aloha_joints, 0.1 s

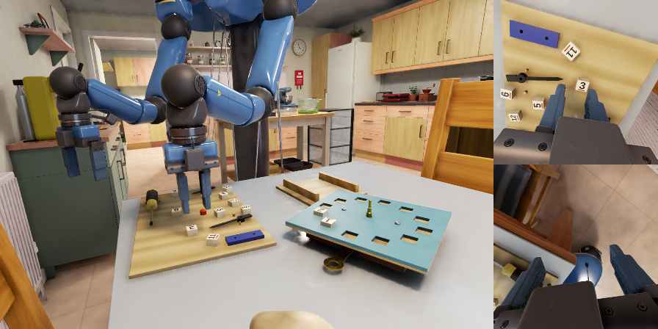R joints -8 28 83 0 -111 7, 590 -149 102, 0 0 -100, 0 -100 0, 94. L joints -1 30 74 0 -105 48, 611 204 73, -1 1 -100, 73 -68 -1, 31. Torso joints 655. Base. Camera 1005 506 267, -88 -42 -24, -42 91 -5
[-0.025, 0.528, 1.292, -0.007, -1.826, 0.843, 0.33, -0.132, 0.494, 1.443, -0.002, -1.936, 0.130, 1.00, 0.655, 0.000, 0.000, 0.000]

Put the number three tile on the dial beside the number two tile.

[-0.048, 0.537, 1.219, -0.009, -1.754, 0.822, 0.33, -0.132, 0.494, 1.443, -0.002, -1.937, 0.130, 1.00, 0.655, 0.000, 0.000, 0.000]
